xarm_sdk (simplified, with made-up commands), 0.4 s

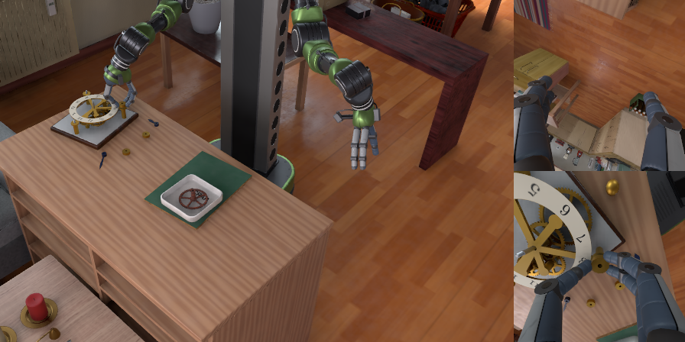R 482 -203 884, -1 1 -100, -79 61 1, 16, tips 0 -18 145, 12 14 146, -12 16 146. L 532 685 1057, 33 34 -88, -94 6 -33, 126, tips 0 75 145, 12 -74 147, -12 -74 147. Base. Camera 1761 930 2073, -67 -32 -67, -46 89 4
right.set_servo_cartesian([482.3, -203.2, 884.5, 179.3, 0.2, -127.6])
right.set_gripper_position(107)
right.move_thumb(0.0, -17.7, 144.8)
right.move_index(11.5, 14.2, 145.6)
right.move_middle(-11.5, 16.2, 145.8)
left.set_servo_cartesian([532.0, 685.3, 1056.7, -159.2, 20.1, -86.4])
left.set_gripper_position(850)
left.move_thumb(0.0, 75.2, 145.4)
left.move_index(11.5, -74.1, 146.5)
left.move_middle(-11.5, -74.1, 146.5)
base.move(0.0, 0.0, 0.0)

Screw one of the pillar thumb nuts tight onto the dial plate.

right.set_servo_cartesian([480.5, -204.5, 884.9, 179.8, -0.1, -185.3])
right.set_gripper_position(7)
right.move_thumb(0.0, -1.2, 137.9)
right.move_index(11.5, 4.6, 141.9)
right.move_middle(-11.5, 4.5, 141.8)
left.set_servo_cartesian([531.8, 685.3, 1056.7, -159.2, 20.1, -86.4])
base.move(-0.1, -0.1, 0.0)
